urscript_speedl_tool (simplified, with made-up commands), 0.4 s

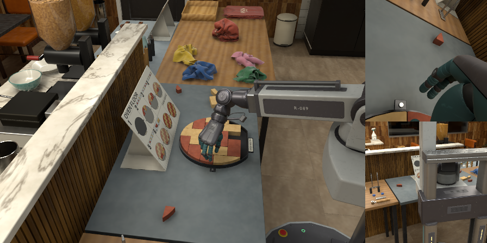R 102 872 967, 1 100 0, -61 1 -79, 41, tips 15 19 122, 24 75 123, 6 75 123, -9 31 78, -19 32 70. Base. Camera 1745, -1 59 81, 100 2 0

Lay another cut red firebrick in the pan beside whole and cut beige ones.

speedl(in_tool([-0.014, 0.280, 0.001, 0.00, 0.02, 0.99]), a=5)
rq_move(143)
set_thumb([0.000, 0.000, 0.000])
set_index([0.000, 0.000, 0.000])
set_middle([0.000, 0.000, 0.000])
set_ring([0.000, 0.000, 0.000])
set_little([0.000, 0.000, 0.000])
set_base([0.000, 0.000, 0.000])
